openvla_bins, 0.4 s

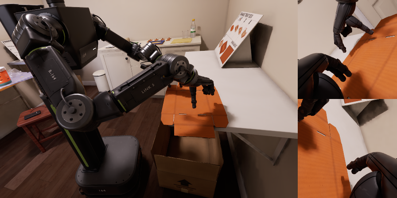R 204 0 539, 36 85 38, 77 -50 39, 81, tips 13 -11 103, 20 89 104, 5 90 105, -9 34 55, -18 32 50. L 124 -66 664, 35 87 36, -72 0 70, 52, tips 13 -7 105, 20 -72 106, 5 -72 105, -8 -34 56, -17 -33 50. Base. Camera 1169, -13 -84 -52

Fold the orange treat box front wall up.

132 145 140 117 121 133 255 128 128 128 128 128 128 128 128 128 128 128 128 128 128 128 95 130 122 115 171 142 166 128 128 128 128 128 128 128 128 128 128 128 128 128 128 128 128 128 128
